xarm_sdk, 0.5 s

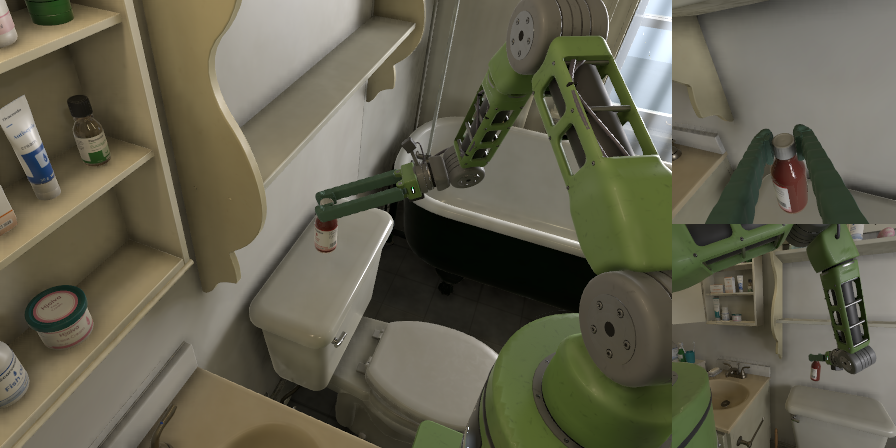R 631 -346 1065, 84 38 -37, 41 -91 -1, 28. Camera 280 465 1779, 28 -70 -66, -92 -40 4
arm.set_servo_cartesian([631.2, -345.6, 1065.4, -178.8, -68.0, 23.1])
arm.set_gripper_position(171)

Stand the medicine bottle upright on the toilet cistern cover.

arm.set_servo_cartesian([659.4, -434.0, 982.9, -179.6, -68.2, 20.5])
arm.set_gripper_position(0)
